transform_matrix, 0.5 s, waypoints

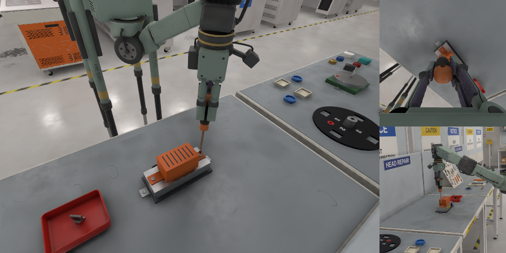R 722 -16 223, -1 0 -100, 75 -66 0, 31. Base. Camera 1000 -266 499, -60 44 -67, 56 83 4
matrix: 0.657 0.754 -0.006 0.722 0.754 -0.657 -0.002 -0.016 -0.005 -0.003 -1.000 0.223; gripper: 0.031
base: 0.000 0.000 0.000

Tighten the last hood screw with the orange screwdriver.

matrix: 0.722 0.692 -0.004 0.722 0.692 -0.722 -0.002 -0.016 -0.004 -0.001 -1.000 0.214; gripper: 0.000
